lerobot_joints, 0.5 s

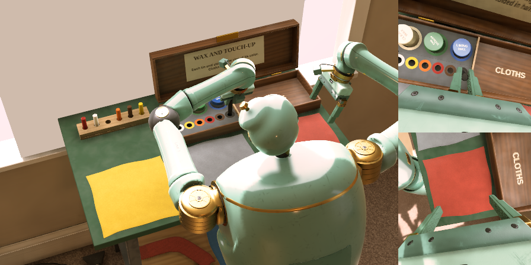R joints 103 74 -56 122 158 -121 5, 443 -283 936, 0 34 -94, 100 1 1, 110. L joints 116 5 -83 85 108 -115 116, 620 -33 892, 42 1 -91, 1 -100 -1, 14. Torso joints 130. Base. Camera -763 533 2272, 66 -22 -72, -33 -94 -2
{"right_j1.pos": 103.0, "right_j2.pos": 74.1, "right_j3.pos": -55.8, "right_j4.pos": 121.9, "right_j5.pos": 157.8, "right_j6.pos": -121.4, "right_j7.pos": 4.5, "right_grip.pos": 100, "left_j1.pos": 115.8, "left_j2.pos": 5.0, "left_j3.pos": -83.2, "left_j4.pos": 84.6, "left_j5.pos": 108.2, "left_j6.pos": -114.8, "left_j7.pos": 116.3, "left_grip.pos": 13, "t1.pos": 130.4, "forward.pos": 0.0, "left.pos": 0.0, "turn_left.pos": 0.0}

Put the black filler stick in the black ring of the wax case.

{"right_j1.pos": 103.0, "right_j2.pos": 74.2, "right_j3.pos": -55.8, "right_j4.pos": 121.8, "right_j5.pos": 157.8, "right_j6.pos": -121.4, "right_j7.pos": 4.5, "right_grip.pos": 100, "left_j1.pos": 114.7, "left_j2.pos": 5.2, "left_j3.pos": -83.6, "left_j4.pos": 85.1, "left_j5.pos": 106.9, "left_j6.pos": -114.1, "left_j7.pos": 116.3, "left_grip.pos": 8, "t1.pos": 130.4, "forward.pos": 0.0, "left.pos": 0.1, "turn_left.pos": 0.0}
